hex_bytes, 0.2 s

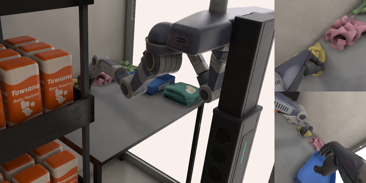R 104 579 1548, -24 97 11, -88 -26 41, 41, tips 15 19 124, 21 75 126, 4 75 125, -12 76 122, -28 77 109. L -226 746 1528, -3 100 3, 71 4 -70, 0, tips 13 -49 124, 22 -49 125, 4 -49 124, -12 -47 122, -27 -49 109. Base. Camera 1560, 2 44 90, 100 -6 0

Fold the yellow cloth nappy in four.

80080080080080080090B800800800800800800800800800800800800800800800800800800800800800FFF800800800800800800800800800800800800800800800800800800
